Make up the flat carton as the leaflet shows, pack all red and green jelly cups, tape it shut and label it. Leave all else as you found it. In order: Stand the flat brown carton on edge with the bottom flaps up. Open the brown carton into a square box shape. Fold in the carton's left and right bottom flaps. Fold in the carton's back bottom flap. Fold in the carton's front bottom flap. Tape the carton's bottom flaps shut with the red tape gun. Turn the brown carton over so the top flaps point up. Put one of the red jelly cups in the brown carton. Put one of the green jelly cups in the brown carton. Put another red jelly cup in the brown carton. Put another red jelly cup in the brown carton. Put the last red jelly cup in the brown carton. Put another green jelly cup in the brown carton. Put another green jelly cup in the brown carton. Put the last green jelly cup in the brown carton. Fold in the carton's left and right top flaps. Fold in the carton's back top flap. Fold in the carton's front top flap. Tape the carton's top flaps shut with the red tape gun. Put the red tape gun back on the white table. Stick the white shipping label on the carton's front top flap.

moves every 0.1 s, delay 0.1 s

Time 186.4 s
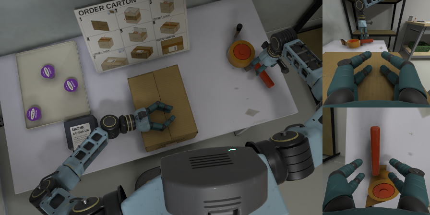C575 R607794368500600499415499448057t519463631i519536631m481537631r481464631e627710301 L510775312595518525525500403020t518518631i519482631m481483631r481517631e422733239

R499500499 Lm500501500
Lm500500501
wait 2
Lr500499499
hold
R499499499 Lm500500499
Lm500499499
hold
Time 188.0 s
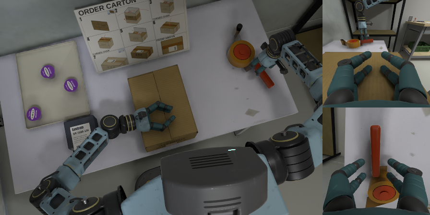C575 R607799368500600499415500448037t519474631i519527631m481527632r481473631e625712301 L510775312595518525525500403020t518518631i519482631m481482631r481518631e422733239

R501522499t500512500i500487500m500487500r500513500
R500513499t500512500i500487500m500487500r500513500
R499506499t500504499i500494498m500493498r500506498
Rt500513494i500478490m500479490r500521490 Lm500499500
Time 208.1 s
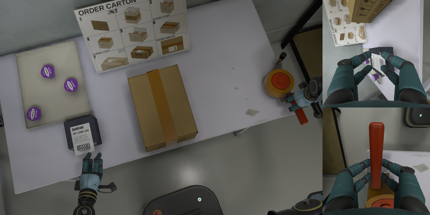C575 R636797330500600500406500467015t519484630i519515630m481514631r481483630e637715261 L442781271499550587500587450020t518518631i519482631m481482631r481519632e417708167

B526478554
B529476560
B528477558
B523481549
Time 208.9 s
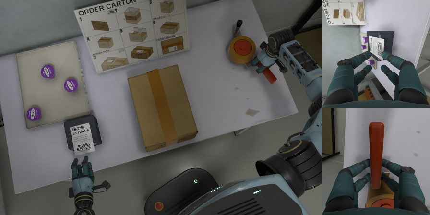C575 R608798369500600500416500446015t519484630i519515630m481514631r481483630e625714300 L432781267480550584512587452020t518518631i519482631m481482631r481519632e431708160

hold
hold
hold
hold
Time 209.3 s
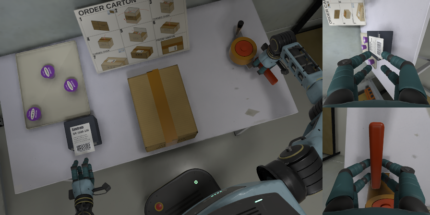C575 R608798369500600500416500446015t519484630i519515630m481514631r481483630e625715300 L432781267480550584512587452020t518518631i519482631m481482631r481519632e431708160

R500497498
hold
hold
hold
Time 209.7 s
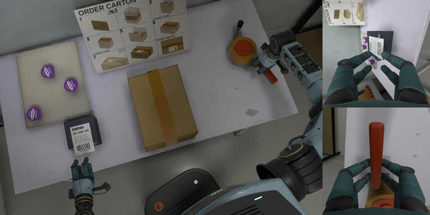C575 R608797369500600500416500446015t519484630i519515630m481514631r481483630e625715300 L432781267480550584512587452020t518518631i519482631m481482631r481519632e431708160

R500507499
R500514499
R499518499
R499515499t499525488i500461473m500461472r500543467
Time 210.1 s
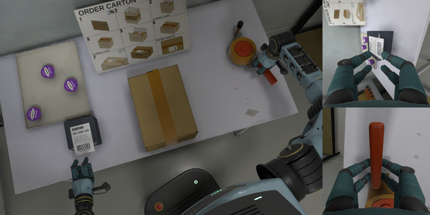C575 R608801369500600500416500446015t519484630i519515630m481514631r481483630e623717300 L432781267480550584512587452020t518518631i519482631m481482631r481519632e431708160

R499509499
R500505499
hold
hold
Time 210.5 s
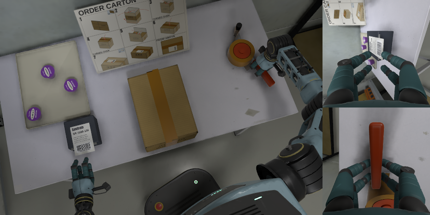C575 R607805369500600500416500446015t518484630i519515630m481515631r481484630e621718300 L432781267480550584512587452020t518518631i519482631m481482631r481519632e431708160

hold
R500500499499500500500t500519492i500468482m500468481r500535478 L500504502t500506500i500494500m500494499r500505499
R500498499t500507498i500488496m500488496r500513495 L499508505t500508500i500491500m500491499r500508499
R500482499t500499500i500501500m500501500r500499500 L499512508500499500500i500492500m500492500
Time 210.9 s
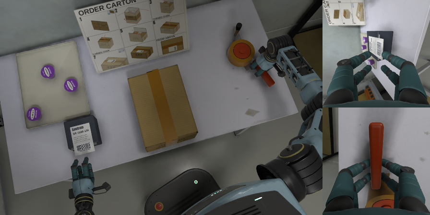C575 R607805369500600500416500446016t519484630i519516630m481515631r481483630e621718300 L432782267480550584512587452028t518523631i519478631m481478631r481522631e431710160

R498463499500501500500t500497500i500503500m500503500r500497500 L499512508r500505500
R488450495496507501500t500495500i500504500m500504500r500495500 L500513508
R474447490491514504500t500491500i500508500m500510499r500491500 L500512507500499500500
R459449486485523506500t500491500i500508500r500493500 L499513508
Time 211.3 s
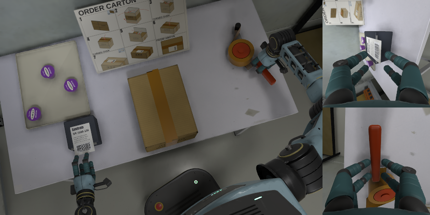C575 R604791368499600496412497452026t519478630i519520631m481520631r481478631e626713300 L431786271479550584512587452037t518526631i519473631m481474631r481526631e434715162

R449451484481528508500t500495501m500507500 L499513508
R444452482478532509500i500503500m500502500r500498500
R442451481477533509500 L500504502
R442451480477533509500
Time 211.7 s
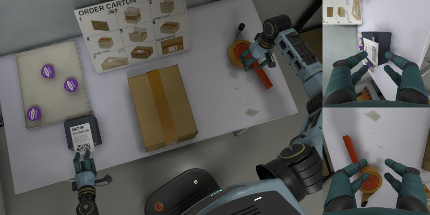C575 R586775362484596477403481488037t518473631i519526631m481527631r481474631e622713304 L431790273478550584512587452037t518526631i519473631m481474631r481526631e435719164

R441452480477532509500
R441455480477532510500
R440460479477532510500
R437470478478532509500
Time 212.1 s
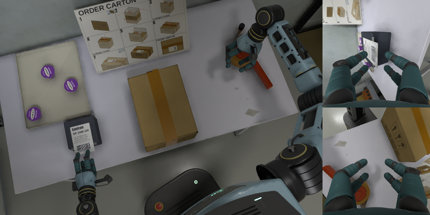C575 R565759356463585463408474530037t518473631i519526631m481526631r481474631e616716306 L431790273478550584512587452037t518526631i519473631m481474631r481526631e435719164

R434481476478531509500
R431493475479531509500
R429501475479531509500e485526486
R428506474480530509500
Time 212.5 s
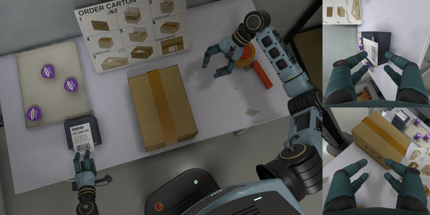C575 R541755348442572462429478567037t518473631i519526631m481526631r481474631e611723303 L431790273478550584512587452037t518526631i519473631m481474631r481526631e435719164

R428507474480530509500
R429509474480530509500
R432511476481529509500
R444520480484524508500
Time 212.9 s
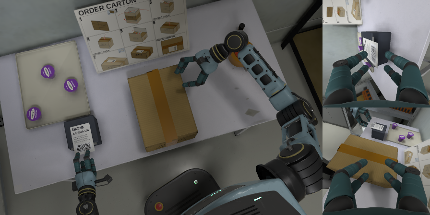C575 R517758340424558470458491590037t518473631i519526631m481526631r481474631e605733296 L431790273478550584512587452037t518526631i519473631m481474631r481526631e435719164

R459526486488519506500
R476524491493512504500
R488515495496507502500
hold
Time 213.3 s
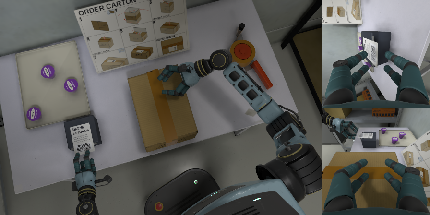C575 R505765336417550478474500597037t518473631i519526631m481526631r481474631e600739290 L431790273478550584512587452037t518526631i519473631m481474631r481526631e435719164

R499502499
hold
hold
hold
hold
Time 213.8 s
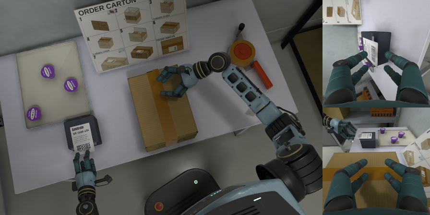C575 R505766336416550478475500597037t518473631i519526631m481526631r481474631e600739289 L431790273478550584512587452037t518526631i519473631m481474631r481526631e435719164

hold
R502500499 L501499500
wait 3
Rt500505500i500496500m500495500r500504500 L500504507t500495500i500505500m500506500r500495500
L499508514
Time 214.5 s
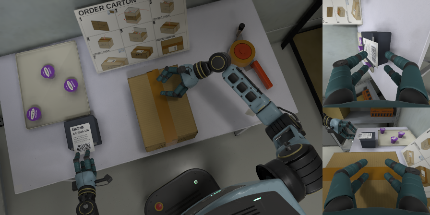C575 R505766336416550478475500597036t518474631i519526631m481526631r481474631e600739289 L431790274478550584512587452036t518526631i519474631m481474631r481526631e435720165

Rt500505500 L498509518i500505500r500495500
Rt500505500i500496500m500495500r500504500 L498507516t500496500i500505500m500506500r500495500
Ri500496500m500496500r500504500 L498503511500499500500t500496500i500505500m500506500r500495500
R501499499 L499501507t500496500i500505500r500495500
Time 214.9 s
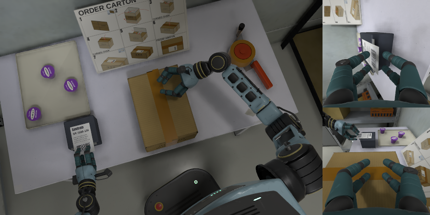C575 R505766336416550478475500597024t518481631i519521631m481520631r481479631e600739289 L430793280478550584513587452023t518520631i519480631m481482631r481520631e436724169

Rt500502500m500497500 Lt500496500i500505500m500506500r500495500
Rt500505498i500493498m500492498r500507498 Lt500496500i500505500m500506500r500495500
Rt500502500i500499500m500498500r500501500 Lt500496500i500505500m500506500r500495500
Rt500499501m500501501 Lt500496500i500505500m500506500r500495500
